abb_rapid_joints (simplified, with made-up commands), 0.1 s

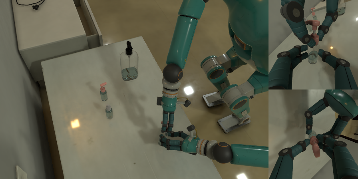R joints 163 5 -147 72 8 15 139, 606 206 543, 23 44 -87, 30 81 50, 14, tips 0 -16 145, 12 16 147, -12 14 146. L joints 46 74 -21 103 118 -22 4, 611 232 509, 57 -70 -43, -81 -41 -41, 23, tips 0 20 145, 12 -21 147, -12 -19 146. Torso joints 131. Camera 886 600 1455, -20 -55 -81, -94 35 0
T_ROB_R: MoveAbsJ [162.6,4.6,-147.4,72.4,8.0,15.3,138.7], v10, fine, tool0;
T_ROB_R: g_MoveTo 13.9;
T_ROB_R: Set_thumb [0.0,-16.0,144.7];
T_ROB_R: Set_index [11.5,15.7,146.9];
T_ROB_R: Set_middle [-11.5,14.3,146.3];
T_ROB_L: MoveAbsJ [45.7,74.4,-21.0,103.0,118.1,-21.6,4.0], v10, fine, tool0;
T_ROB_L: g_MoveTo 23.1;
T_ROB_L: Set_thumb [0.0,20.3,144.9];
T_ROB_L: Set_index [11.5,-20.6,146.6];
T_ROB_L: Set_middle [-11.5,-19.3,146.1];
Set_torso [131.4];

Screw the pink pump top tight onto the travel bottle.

T_ROB_R: MoveAbsJ [162.8,4.3,-147.7,72.4,8.6,15.2,139.6], v20, fine, tool0;
T_ROB_R: g_MoveTo 17.5;
T_ROB_R: Set_thumb [0.0,-18.5,144.7];
T_ROB_R: Set_index [11.5,18.3,146.9];
T_ROB_R: Set_middle [-11.5,16.8,146.3];
T_ROB_L: MoveAbsJ [45.8,74.4,-21.1,103.0,118.0,-21.5,4.1], v10, fine, tool0;
T_ROB_L: g_MoveTo 8.6;
T_ROB_L: Set_thumb [0.0,1.5,137.8];
T_ROB_L: Set_index [11.5,-2.7,139.7];
T_ROB_L: Set_middle [-11.5,-4.0,140.3];
